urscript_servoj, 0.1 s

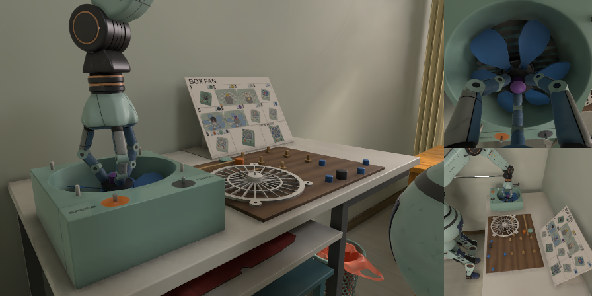R joints -30 45 87 -5 43 159, 481 288 87, 0 -1 -100, -58 -81 1, 31, tips 0 -23 147, 19 11 147, -22 11 147. Torso joints 305. Base. Camera -65 481 255, 75 -62 -22, -64 -77 -2
servoj([-0.5302, 0.7863, 1.5203, -0.0812, 0.7558, 2.7813])
rq_move(200)
set_thumb([0.000, -0.023, 0.147])
set_index([0.019, 0.011, 0.147])
set_middle([-0.022, 0.011, 0.147])
set_torso([0.305])
set_base([0.000, 0.000, 0.0000])

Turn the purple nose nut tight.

servoj([-0.5272, 0.7880, 1.5160, -0.0704, 0.7617, 2.6613])
rq_move(197)
set_index([0.020, 0.012, 0.147])
set_middle([-0.022, 0.012, 0.147])
